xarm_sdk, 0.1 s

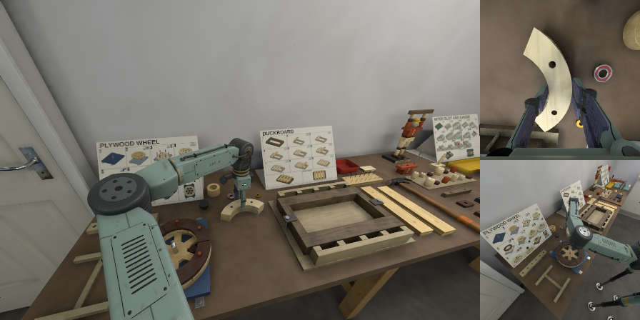R 744 -133 45, -1 0 -100, 100 8 -1, 40. Base. Camera 245 -19 535, 85 -19 -49, -21 -98 0
arm.set_servo_cartesian([743.6, -133.3, 44.5, -179.6, 0.2, 94.4])
arm.set_gripper_position(284)
base.move(0.0, 0.0, 0.0)

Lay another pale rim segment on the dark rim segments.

arm.set_servo_cartesian([743.2, -132.7, 52.0, -179.9, 0.3, 92.9])
arm.set_gripper_position(213)
base.move(0.0, 0.1, 0.0)
